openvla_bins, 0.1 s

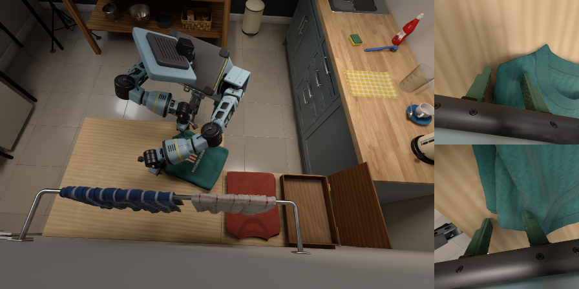R -197 -81 1249, -7 49 87, -42 78 -47, 49. L -312 137 1148, 0 34 94, 43 -85 31, 48. Base. Camera 1131, 4 -42 -91

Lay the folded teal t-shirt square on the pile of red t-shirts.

128 128 129 128 128 128 113 128 128 129 128 128 128 111 128 128 128
